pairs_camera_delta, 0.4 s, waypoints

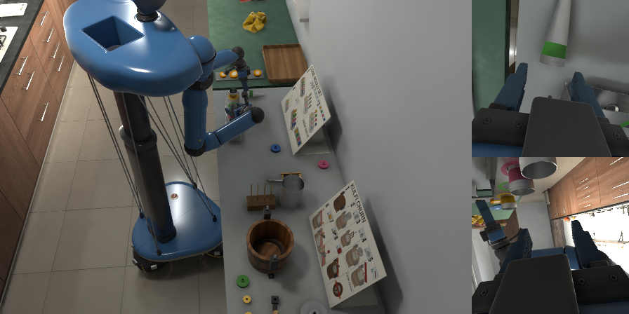R -14 -246 2074, -49 -24 84, -83 41 -37, 58. L 55 -416 2377, 21 64 74, 7 75 -66, 63. Base. Camera 1587, 0 -66 -75

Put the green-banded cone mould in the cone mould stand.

R: position x=+0 y=+0 z=+0 | L: position x=+16 y=+41 z=+42 rotation rx=+0.4 ry=+7.0 rz=-3.7 | base forward=+0 left=+0 turn_left=+0.0
